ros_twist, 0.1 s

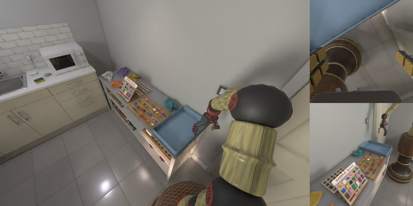R 446 -284 989, 0 0 -100, 0 -100 0, 132. Base. Camera 55 169 1743, 70 -16 -69, -22 -98 0

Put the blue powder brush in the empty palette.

twist: {linear: {x: 0.000, y: 0.004, z: 0.001}, angular: {x: 0.00, y: 0.00, z: 0.00}}
gripper: {position: 0.132}
cmd_vel: {linear: {x: 0.148, y: 0.264}, angular: {z: -0.25}}
